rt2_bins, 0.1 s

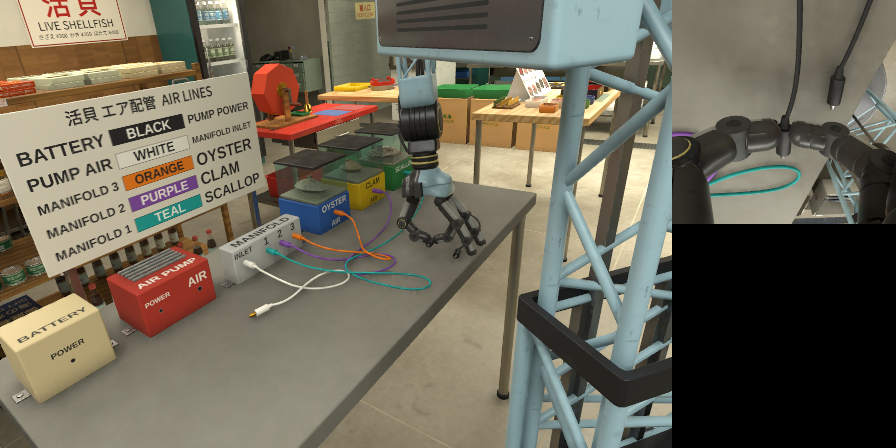R 470 2 38, -19 0 -98, -69 -71 13, 5, tips 0 -15 156, 30 103 173, 0 14 159, -30 97 176. Base. Camera -368 440 517, 89 -22 -41, -28 -96 -8

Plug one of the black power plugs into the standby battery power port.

0 117 142 137 128 128 118 255 128 127 129 128 127 129 128 130 130 128 127 128 128 128 128
